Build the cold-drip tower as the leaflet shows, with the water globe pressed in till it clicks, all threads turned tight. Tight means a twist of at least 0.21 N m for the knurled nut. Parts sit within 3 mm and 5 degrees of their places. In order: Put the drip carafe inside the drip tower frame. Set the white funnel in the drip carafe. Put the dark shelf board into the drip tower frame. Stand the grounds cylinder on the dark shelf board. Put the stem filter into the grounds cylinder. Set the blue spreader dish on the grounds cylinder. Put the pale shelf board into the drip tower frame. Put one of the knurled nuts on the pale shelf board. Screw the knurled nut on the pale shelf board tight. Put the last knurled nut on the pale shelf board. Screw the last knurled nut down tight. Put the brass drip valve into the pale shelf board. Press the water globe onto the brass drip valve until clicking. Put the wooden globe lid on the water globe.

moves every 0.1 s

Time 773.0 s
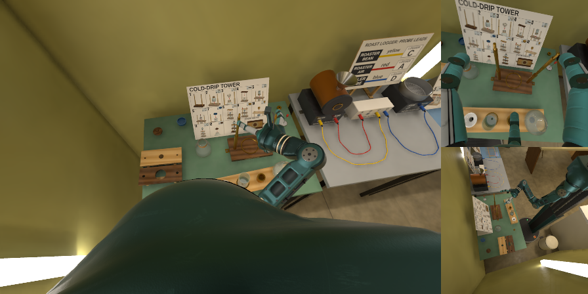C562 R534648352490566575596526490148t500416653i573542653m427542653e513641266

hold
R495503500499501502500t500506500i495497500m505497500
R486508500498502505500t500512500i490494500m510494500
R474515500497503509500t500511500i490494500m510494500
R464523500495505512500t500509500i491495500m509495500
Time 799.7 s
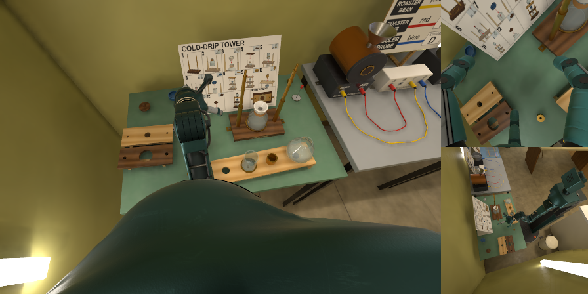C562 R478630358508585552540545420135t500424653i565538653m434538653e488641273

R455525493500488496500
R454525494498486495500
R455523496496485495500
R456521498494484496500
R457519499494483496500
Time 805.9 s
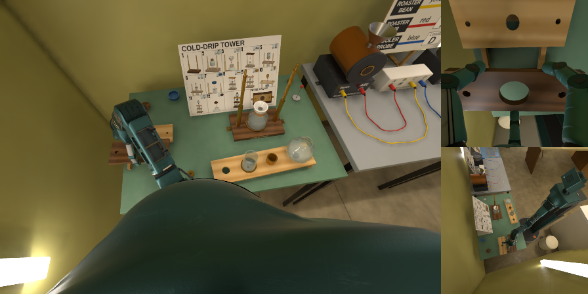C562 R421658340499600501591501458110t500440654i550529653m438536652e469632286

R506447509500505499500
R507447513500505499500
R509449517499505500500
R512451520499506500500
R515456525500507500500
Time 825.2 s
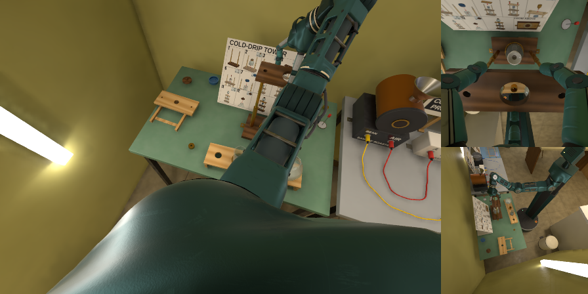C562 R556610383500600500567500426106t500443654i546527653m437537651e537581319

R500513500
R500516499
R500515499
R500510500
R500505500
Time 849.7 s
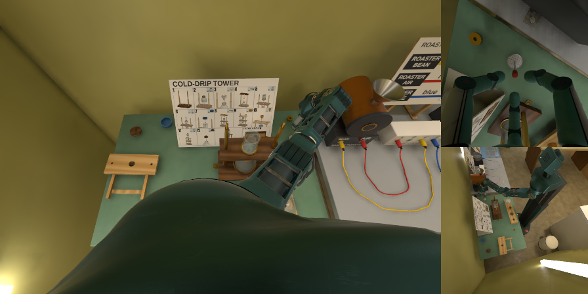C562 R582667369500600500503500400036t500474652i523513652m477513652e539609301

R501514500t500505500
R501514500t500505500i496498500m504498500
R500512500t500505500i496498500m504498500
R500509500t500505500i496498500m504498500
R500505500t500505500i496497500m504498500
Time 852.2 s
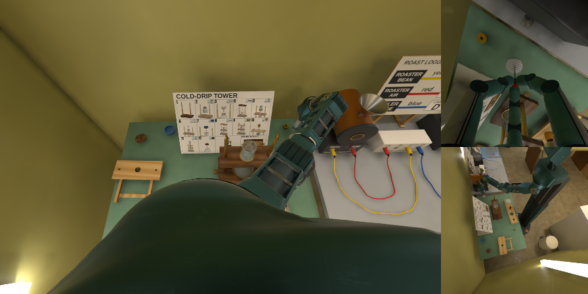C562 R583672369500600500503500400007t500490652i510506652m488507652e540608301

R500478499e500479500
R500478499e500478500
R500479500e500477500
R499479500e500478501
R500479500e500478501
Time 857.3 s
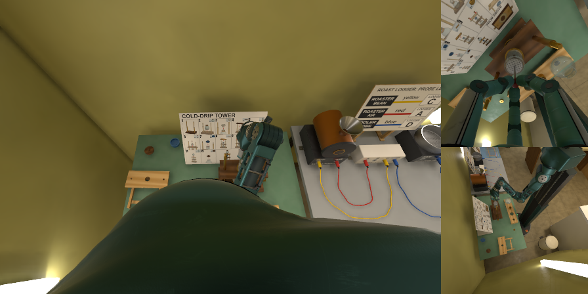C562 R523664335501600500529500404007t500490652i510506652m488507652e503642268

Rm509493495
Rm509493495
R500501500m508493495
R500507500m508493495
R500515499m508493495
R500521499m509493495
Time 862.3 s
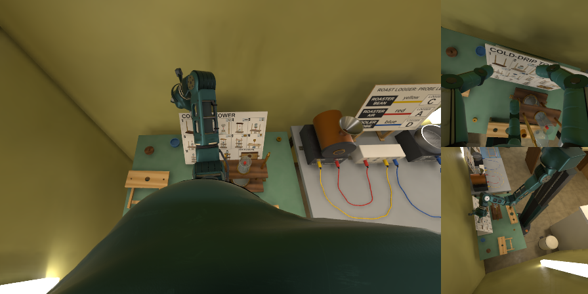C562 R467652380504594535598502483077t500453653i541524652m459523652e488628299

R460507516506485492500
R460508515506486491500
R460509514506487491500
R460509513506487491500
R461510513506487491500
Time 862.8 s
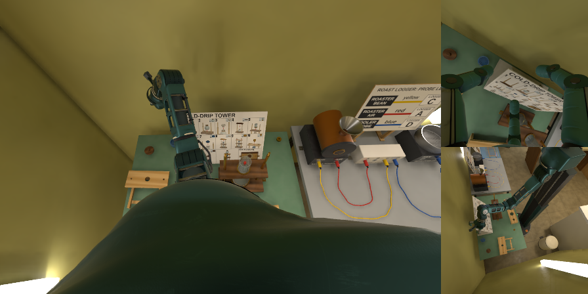C562 R445656389509588546599485508077t500453653i541524652m459523652e476622304

R464511512505488491500
R473510509504491493500
R483508505502494495500
R492505502
R498502501501499500500
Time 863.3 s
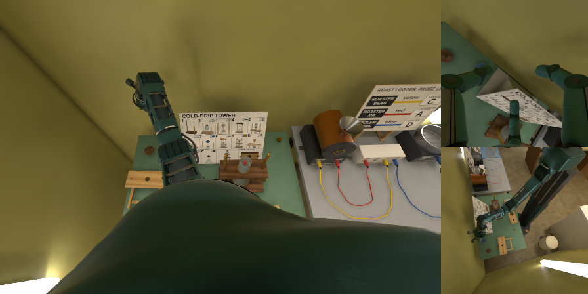C562 R432661393513584553594473521078t500453653i541524652m459523652e468616307

R501500500
hold
hold
R500502500
R500507500e500506501
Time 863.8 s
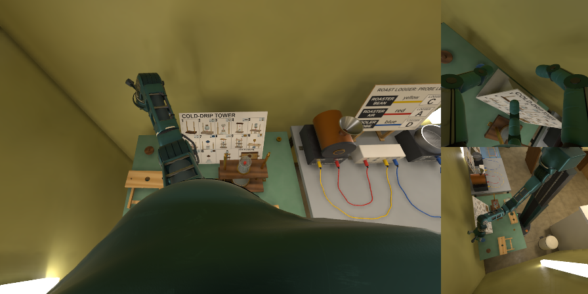C562 R432661394512584553594473521078t500453653i541524652m459523652e468616307

R500512500e500512501
R500516500e500517501
R500519500e500519500
R500523500e500520500
R500524500e500520500
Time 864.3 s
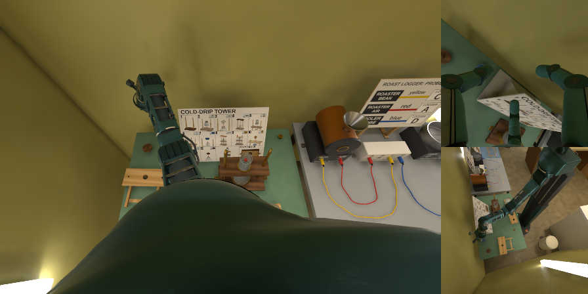C562 R432662394512584553594473521078t500453653i541524652m459523652e468616307

R500522500e500520500
R500519500e500519500
R500518500e500519500
R500519500e500519500
R500519500e500519501
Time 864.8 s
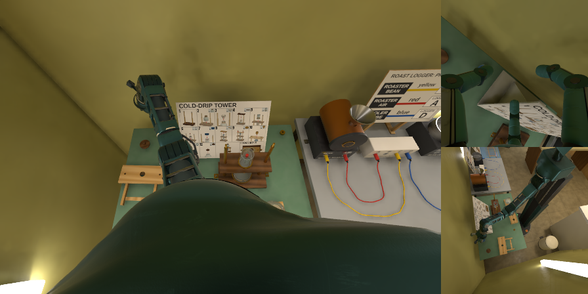C562 R432663394512584553594473521078t500453653i541524652m459523652e468617307

R500518500e500519501
R500519500e500519500
R500519500e500519500
R500519500e500519500
R500518500e500519500
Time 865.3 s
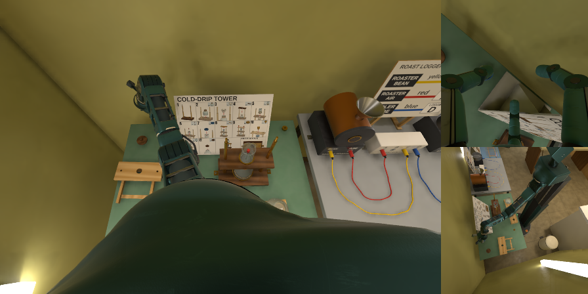C562 R432663394512584553594473521078t500453653i541524652m459523652e468617307

R500518500e500519500
R500518500e500519500
R500518500e500519500
R500520500e500519500
R500519500e500519500
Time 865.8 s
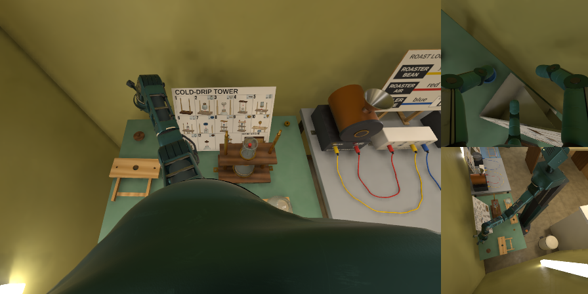C562 R432663394512584553594473521078t500453653i541524652m459523652e468617307

R500519500e500519500
R500518500e500519500
R500518500e500519500
R500518500e500519500
R500520500e500519500
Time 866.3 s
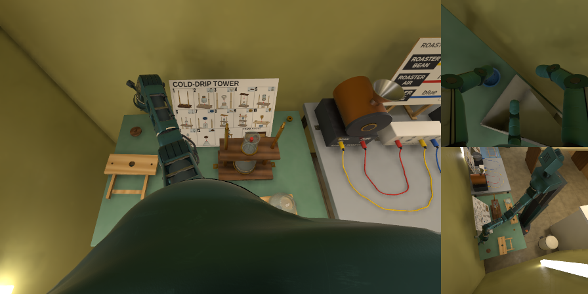C562 R432663394512584553594473521078t500453653i541524652m459523652e468616307

R500519500e500519500
R500518500e500519500
R500516500e500519501
R500512500e500518501
R500507500e500511501
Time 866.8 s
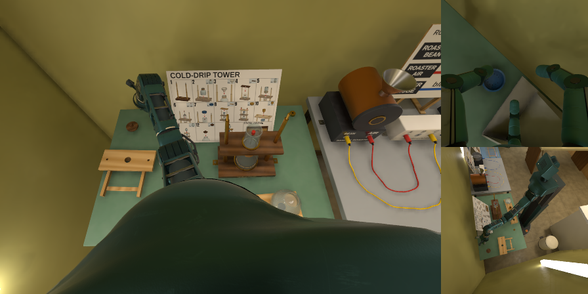C562 R432661394512584553594473521078t500453653i541524652m459523652e468616307

R500503500e500504500
hold
hold
R501506499
R501512499
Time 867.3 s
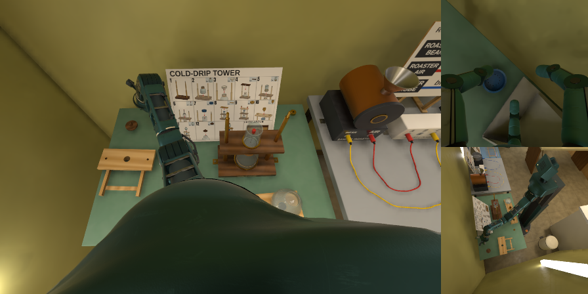C562 R432662393512584553594473521078t500453653i541524652m459523652e468616307

R501513500
R500511500
R500507500
hold
hold
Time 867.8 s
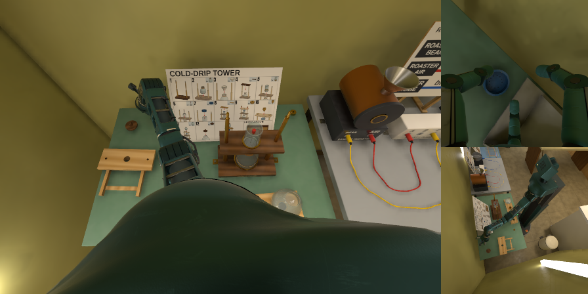C562 R432666394512584553594473521078t500453653i541524652m459523652e468617306

R499506499
R499512499
R499517500
R499518500
R500515500
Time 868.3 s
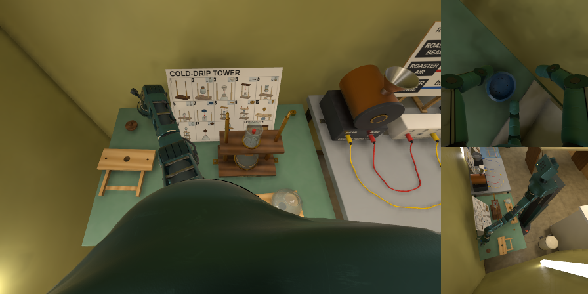C562 R432673393512584553594473521078t500453653i541524652m459523652e468617306

R500510500
R500505500
hold
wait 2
Rt500506500i495497500m505497500
R500501500t500511500i490494500m510494500
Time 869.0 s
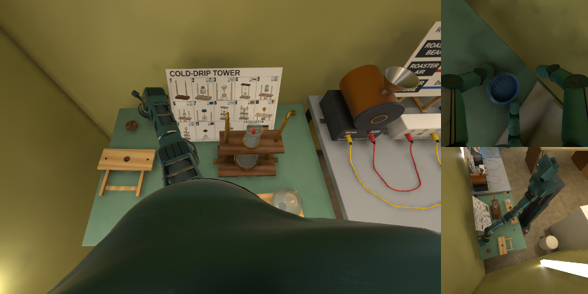C562 R432676393512584553594473521076t500454653i540523652m460523652e468617306

R500502500t500512500i490494500m510494500
Rt500502500i497498500m503498500
Rt500504498i495497498m506496498
Rt500508497i491495497m511494496
Rt500510497i490494497m512493496
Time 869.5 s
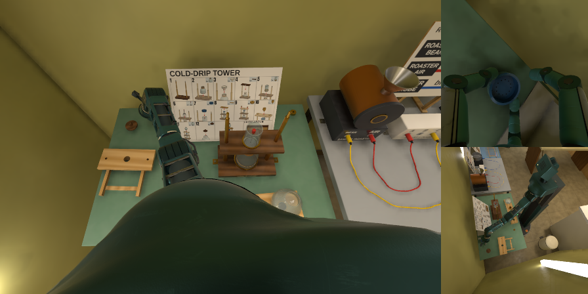C562 R432676393512584553594473521057t500462652i529517651m467519652e468617306

Rt500511498i491495498m513492497
Rt500511498
R500497500
R500492500m513492496e500491501
R500487500e500484501
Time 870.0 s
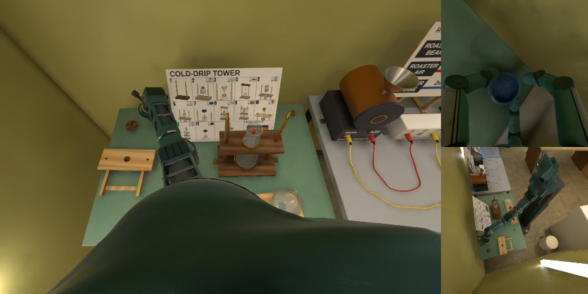C562 R432676393512584553594473521050t500463652i520512649m467519652e468617306

R500482500e500479501
R500478500e500479500
R500473500e500479500
R500474500e500479500
R501478500e500479500
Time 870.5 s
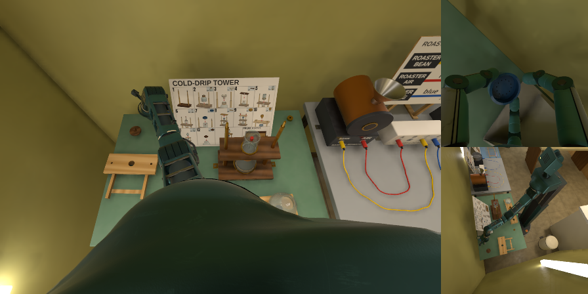C562 R431675394512584553594473521050t500463652i520512649m467519652e468617306

R501480500e500479500
R500479499e500479500
R500477499e500478500
R500477500e500478500
R500478500e500479501
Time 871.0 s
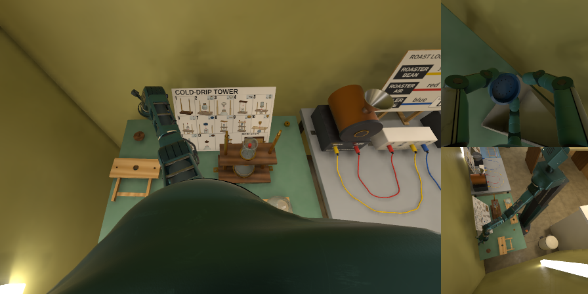C562 R432675393512584553594473521050t500463652i520512649m467519652e468617306

R500480500e500479501
R500479500e500479500
R500478500e500479500
R500480500e500479500
R500480500e500479500
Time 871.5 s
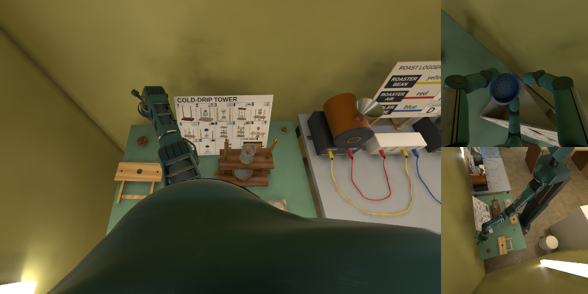C562 R432674393512584553594473521050t500463652i520512649m467519652e468616306

R500479500e500479500
R500479500e500479500
R500480500e500479500
R500483500e500479500
R500488499e500481501
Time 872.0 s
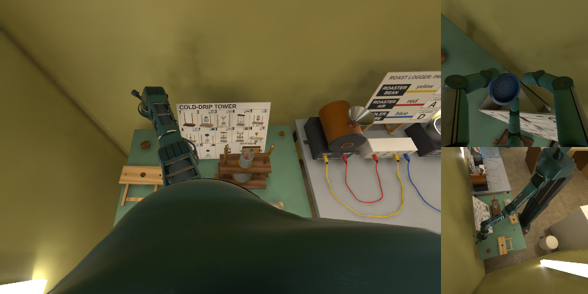C562 R432675394512584553594473521050t500463652i520512649m467519652e468615306

R500493500e500489501
R500497500
hold
hold
hold
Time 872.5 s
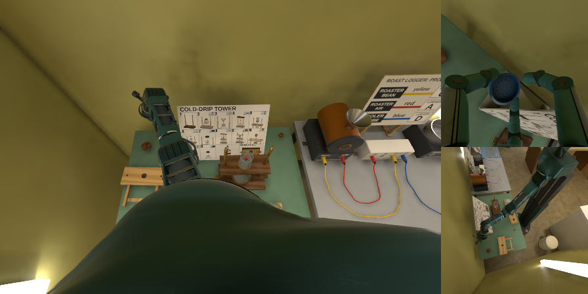C562 R432676393512584553594473521050t500463652i520512649m467519652e468617306

R501489500
R502476499
R506463498500502500500
R511455497
R519452495500504500500
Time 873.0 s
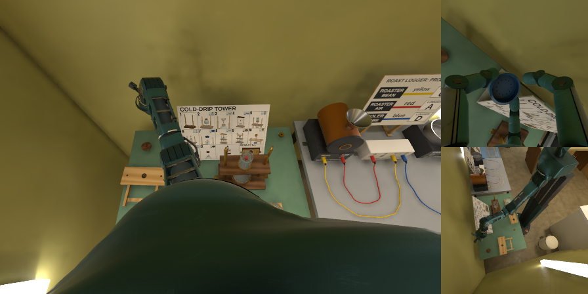C562 R434662393513584553594473520050t500463652i520512649m467519652e470618305

R529456492499506500500
R538466489499507499500
R545475487500508499500
R550483485500510500500
R551490482499510500500
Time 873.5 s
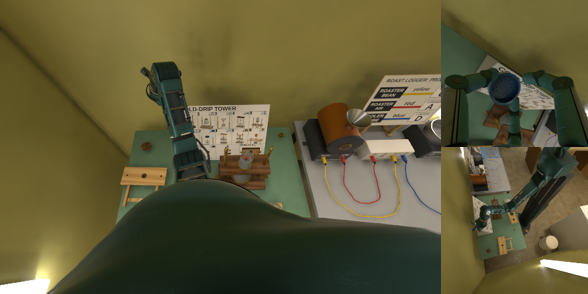C562 R455645386519584551596474507050t500463652i520512649m467519652e478623303

R550495479499510499500
R549497477500511499500
R548498474500512499500
R547500472499512499500
R546502469499512499500
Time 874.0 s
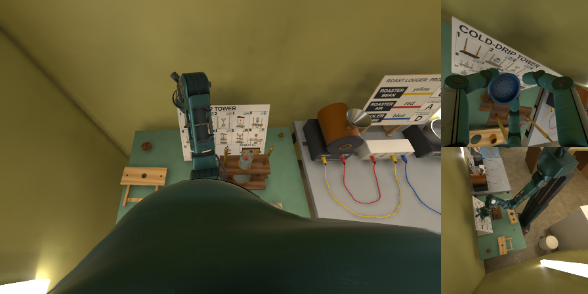C562 R479643375528584547596473490050t500463652i520512649m467519652e488632294

R544503468499512500500
R543504467500512500500
R542505466500512499500
R541506465499512499500
R540508465499512500500
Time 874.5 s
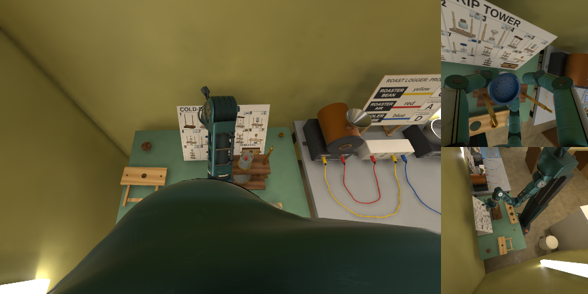C562 R503645356538584540591473470050t500463652i520512649m467519652e496639280

R538513467500512500500
R536517469500511499500
R532524472499510499500
R525529478499508499500
R515528486500506499500
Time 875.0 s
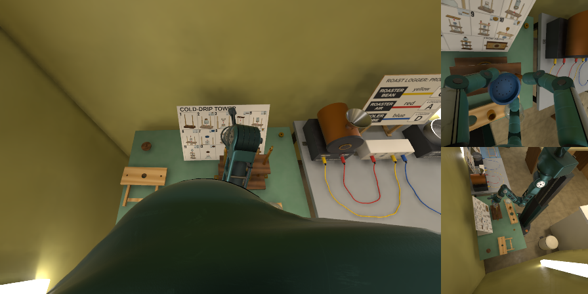C562 R524656338545584530583473451050t500463652i520512649m467519652e498643263

R507522494
R502513498500501500500
hold
hold
hold
R500500500
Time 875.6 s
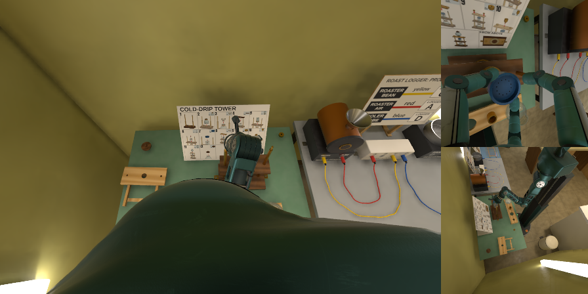C562 R526662337546584529581473449050t500463652i520512649m467519652e497644258

R499502500
R498503500
R499504500
R500505500
R500505499
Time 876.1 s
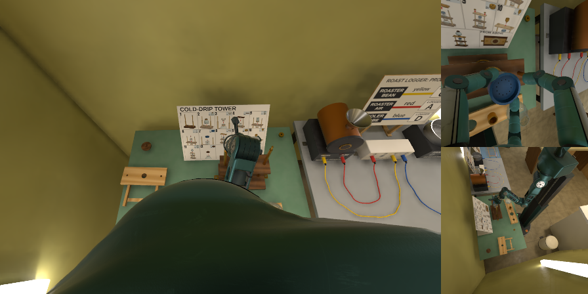C562 R526664337546584529581473449050t500463652i520512649m467519652e496644257

R500505499
R500505500
R500504500
hold
hold
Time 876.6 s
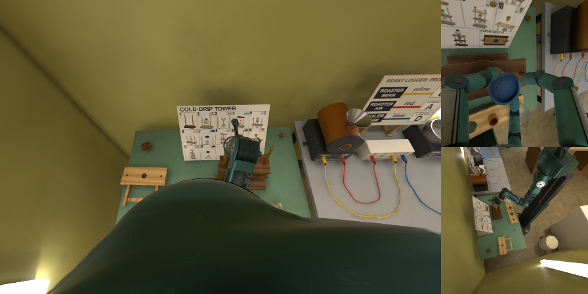C562 R526666337546584529581473449049t500463652i520512649m467519652e496644255

R500500500t500508498m510494497
R500499500t500503499m503498499
Rt500499500m499500500
R500497501t500499500i501501500
R500491500t500498500i502501500m499501500
R500485500t500498500i503502500m498501500
R500483500t500495500i508505501m495503500
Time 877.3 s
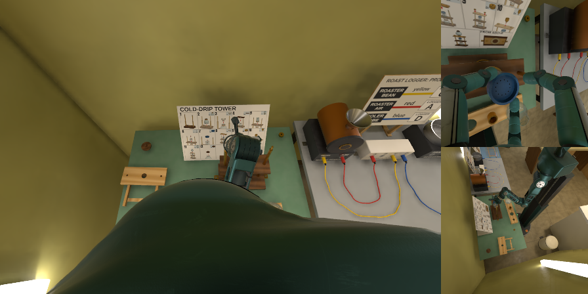C562 R526662337546584529582473449055t500460652i522513649m465520652e497644257

R500485500t500492500i516509503m493504500
R500491500t500494500i516509503m495503500
Rt500497500m498501500
Ri506503501
hold
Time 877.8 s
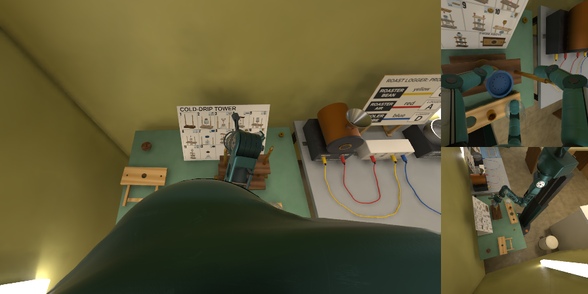C562 R526658337546584529582473449077t500453652i539523652m459524652e497644260

R499499500t500498500i504502500m498501500
R495493501501499503500t500492500i508505500m493504500
R488487502501498506500t500487500i512507500m489507500
R473491503501497509500t500483500i515509500m486508500
R459498505500495513500t500482500i516509500m484509500
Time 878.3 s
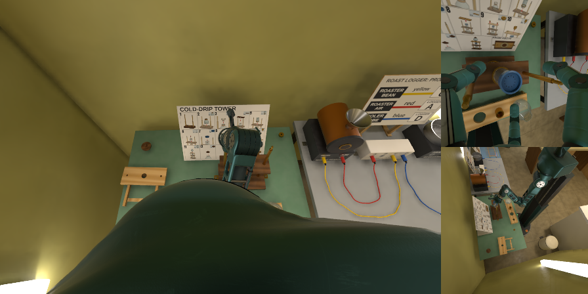C562 R516655338536588532586482452107t500438653i553531653m447531653e498644262

R452505505499495514500t500482500i516509500m484509500
R450510506498496513500t500487500
R450514506497496512500
R450515506496496511500t500498500
R451516505495497510500t500501500
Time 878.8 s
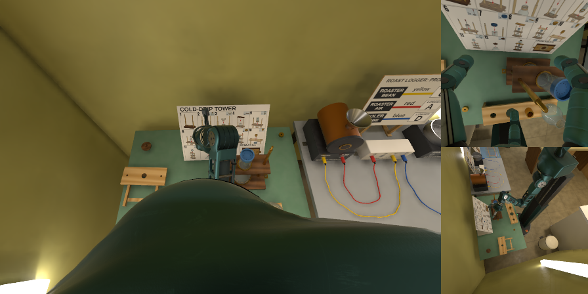C562 R489661341513595528591500459138t500422653i566538653m434538653e495644262

R451517505495498509500
R451518504495499508500
R451518503495499507500
R451518502495500506500
R451519502494501505500
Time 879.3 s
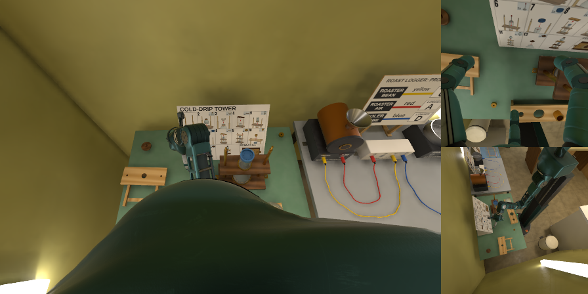C562 R461671342501598518591506459137t500423653i566538653m434538653e491643265

R451520501495501504500
R452520500495501503500
R452521499495502503500
R452521499496503502500
R452521498497503501500
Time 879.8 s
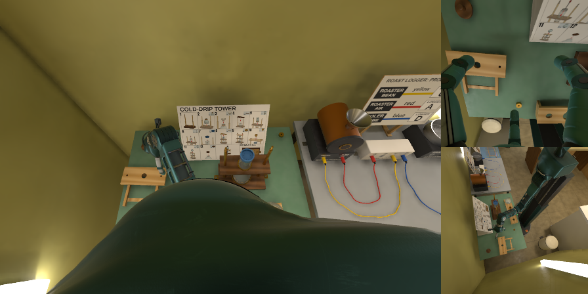C562 R437682341498600508589506455137t500423653i566538653m434538653e483641271

R452521498497503501500
R453522498497503501500
R454522498497503500500
R456522498497503499500
R460521498498503499500
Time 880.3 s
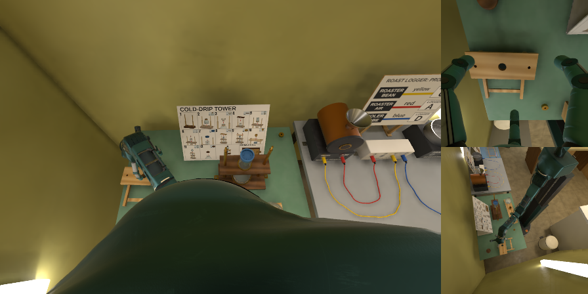C562 R410695339499600501586501450137t500423653i566538653m434538653e469635279

R470518499499502499500
R481514500
R492508500
R498502500
hold
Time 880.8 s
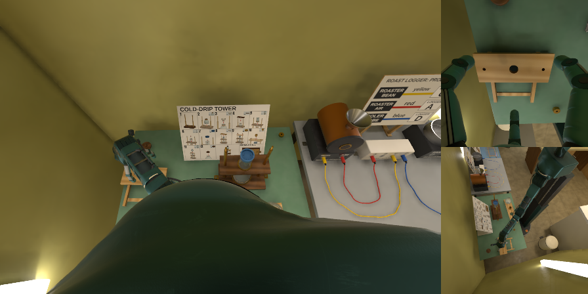C562 R403700339500600500586500449137t500423653i566538653m434538653e462631282

R501500500500501500500
hold
R500500500
hold
R500505500e500505500
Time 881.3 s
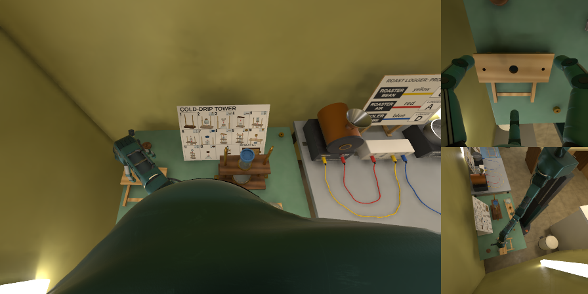C562 R403700339500600500585500448137t500423653i566538653m434538653e462631282

R500513500e500513500
R500520500e500519500
R500523500e500521500
R500522500e500521500
R500516500e501520500
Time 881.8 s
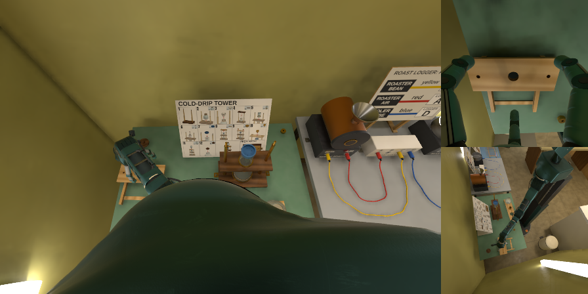C562 R403701339500600500585500448137t500423653i566538653m434538653e462630282

R500508500e501512500
R500502500
hold
hold
hold
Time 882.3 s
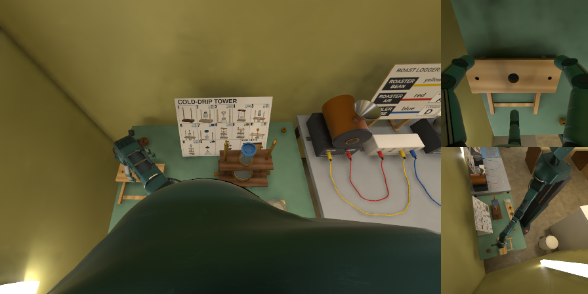C562 R403700339500600500585500448137t500423653i566538653m434538653e462631282

R500505500
R500511500
R500512500
R500510500
R500506500
